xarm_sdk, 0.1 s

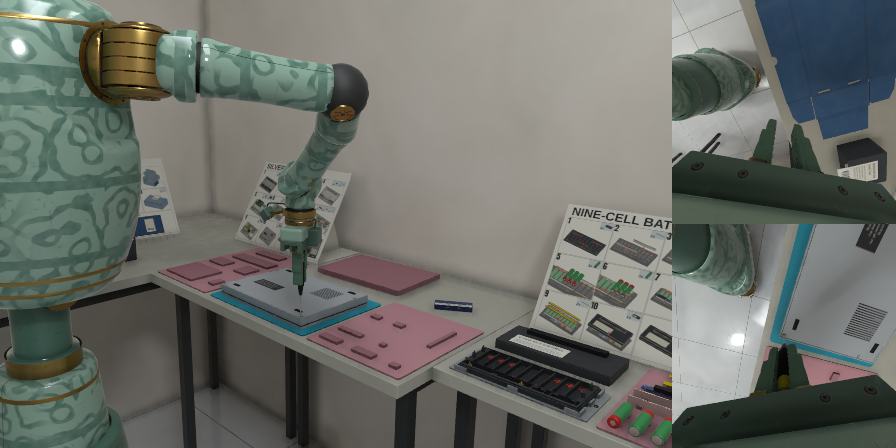R 390 -313 118, 0 0 -100, 99 17 0, 12. L 264 387 199, 1 0 -100, 76 65 1, 22. Base. Camera -633 -884 506, 88 42 -22, 43 -90 1
right.set_servo_cartesian([389.8, -313.4, 117.5, -179.8, -0.3, 99.8])
right.set_gripper_position(93)
left.set_servo_cartesian([264.3, 386.5, 199.1, 179.7, 0.2, 130.2])
left.set_gripper_position(172)
base.move(0.0, 0.0, 0.0)

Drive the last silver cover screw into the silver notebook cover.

right.set_servo_cartesian([390.3, -313.4, 117.4, -179.8, -0.3, 99.9])
right.set_gripper_position(3)
left.set_servo_cartesian([264.5, 386.4, 199.2, 179.7, 0.2, 130.2])
base.move(-0.1, 0.0, 0.0)
